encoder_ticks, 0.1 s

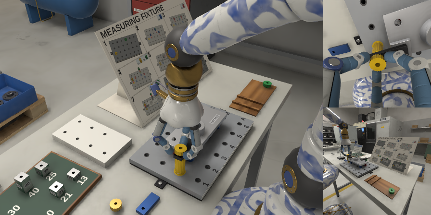R joints 48 -10 43 135 9 53 127, 333 -4 99, 0 1 -100, -74 -67 -1, 29, tips 0 -22 146, 19 11 147, -20 11 146. Torso joints 471. Base. Camera 85 442 593, 45 -67 -60, -83 -55 -1
2591,1936,2533,3584,2153,2647,3488,29,0,-22,146,19,11,147,-20,11,146,471,0,0,2048

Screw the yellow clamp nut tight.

2537,1947,2486,3581,2136,2647,3192,37,0,-25,146,23,13,146,-23,13,146,471,0,0,2048
